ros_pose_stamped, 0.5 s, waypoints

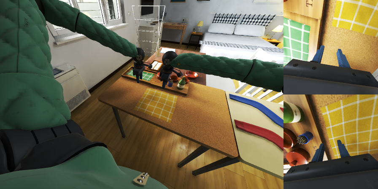R 709 164 83, 7 0 -100, -100 -5 -7, 42. L 691 370 75, 7 1 -100, -100 -6 -7, 42. Base. Camera 136 44 527, 63 35 -69, 48 -88 0
right_pose: {position: {x: 0.7087, y: 0.1643, z: 0.0835}, orientation: {x: -0.725, y: 0.688, z: -0.025, w: 0.027}}
right_gripper: {position: 0.0419}
left_pose: {position: {x: 0.6912, y: 0.3700, z: 0.0746}, orientation: {x: -0.728, y: 0.685, z: -0.023, w: 0.027}}
left_gripper: {position: 0.0421}
base: {forward: 0.0000, left: 0.0000, turn_left: 0.000}

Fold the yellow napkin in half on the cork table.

right_pose: {position: {x: 0.6022, y: 0.0610, z: 0.0539}, orientation: {x: -0.728, y: 0.686, z: -0.004, w: 0.002}}
left_pose: {position: {x: 0.5887, y: 0.2710, z: 0.0519}, orientation: {x: -0.729, y: 0.684, z: 0.000, w: 0.004}}
